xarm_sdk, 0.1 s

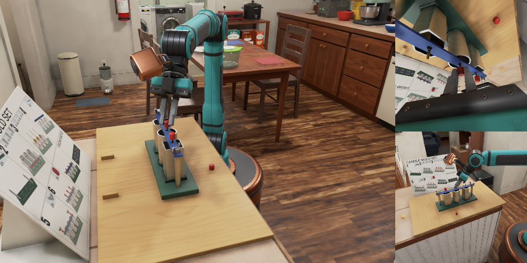R 739 -179 163, 53 -14 -84, 26 97 0, 15. Base. Camera 1549 -106 537, -89 1 -45, 2 100 -1
arm.set_servo_cartesian([739.0, -178.8, 163.0, -179.8, 33.0, 165.2])
arm.set_gripper_position(118)
base.move(0.0, 0.0, 0.0)

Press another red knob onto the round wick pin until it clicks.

arm.set_servo_cartesian([739.2, -179.1, 162.7, -179.8, 33.0, 165.2])
arm.set_gripper_position(0)
base.move(0.1, 0.0, 0.0)
